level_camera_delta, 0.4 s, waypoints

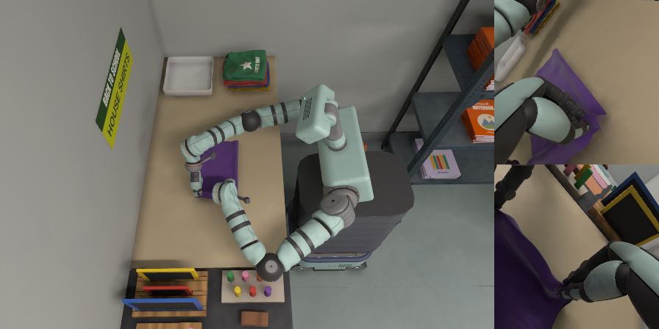R -210 1287 644, -1 100 -4, 1 -4 -100, 0, tips 13 32 106, 18 43 106, 5 43 106. L -80 1287 638, 0 100 -5, 0 -5 -100, 0, tips 12 -35 103, 16 -47 105, 4 -47 105. Base. Camera 2129, -1 86 52, 100 1 0

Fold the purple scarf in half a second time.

R500476521497500499500t503527489i498484493m499491495 L500475522497500500500t502486494i500512495m500505498 B500500500
